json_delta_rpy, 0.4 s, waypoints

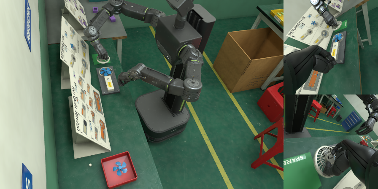R 487 -189 70, -1 -1 -100, -40 92 0, 15, tips 14 20 91, 14 57 92, 5 38 53, -8 35 47, -18 35 43. L 463 120 124, 0 0 -100, -50 87 0, 0, tips 12 -40 100, 21 -39 103, 3 -42 105, -10 -42 102, -24 -44 92. Base. Camera 872 952 1169, -35 -53 -77, -89 44 9

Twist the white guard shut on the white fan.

{"right": {"position": {"x": 13.6, "y": 87.2, "z": -10.3}, "rotation": {"roll": 0.3, "pitch": -0.2, "yaw": 14.8}, "grip": 0.00, "thumb": {"thumb_x": 0.4, "thumb_y": 8.6, "thumb_z": -3.7}, "index": {"index_x": 2.2, "index_y": -10.4, "index_z": -4.7}, "middle": {"middle_x": 0.0, "middle_y": -0.5, "middle_z": 0.7}, "ring": {"ring_x": -0.1, "ring_y": 0.2, "ring_z": -0.2}, "little": {"little_x": 0.3, "little_y": 0.0, "little_z": -0.1}}, "left": {"position": {"x": 0.0, "y": 0.6, "z": -0.2}, "rotation": {"roll": -0.1, "pitch": 0.0, "yaw": 0.0}, "thumb": {"thumb_x": -4.4, "thumb_y": 6.0, "thumb_z": 1.8}, "index": {"index_x": 0.6, "index_y": -0.5, "index_z": 0.4}, "middle": {"middle_x": 0.0, "middle_y": 0.8, "middle_z": -0.7}, "ring": {"ring_x": 0.0, "ring_y": -0.9, "ring_z": 0.0}, "little": {"little_x": 0.1, "little_y": 0.0, "little_z": 0.0}}, "base": {"forward": -0.1, "left": -0.2, "turn_left": 0.0}}
